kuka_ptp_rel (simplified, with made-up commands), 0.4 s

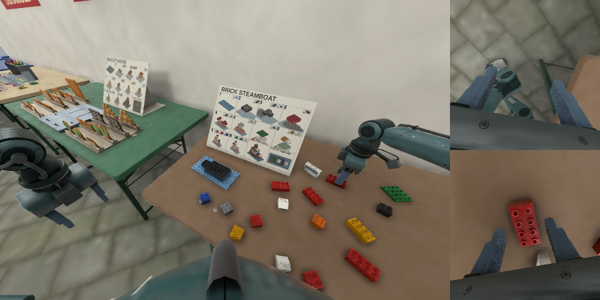R joints 81 65 -91 79 88 -80 -38, 490 -443 811, 0 1 -100, -79 61 0, 53. L joints 104 90 -105 129 -91 89 -82, 318 366 882, 0 0 -100, 85 -52 0, 73. Torso joints 320. Base. Head 0 40. Camera 114 0 1258, 77 0 -64, 0 -100 0

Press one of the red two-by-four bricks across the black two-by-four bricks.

R: PTP_REL {A1 -1.72, A2 -0.57, A3 -0.22, A4 -0.76, A5 -0.36, A6 1.86, A7 0.40}
L: PTP_REL {A1 0.00, A2 -0.07, A3 0.01, A4 -0.01, A5 0.01, A6 0.02, A7 0.05}
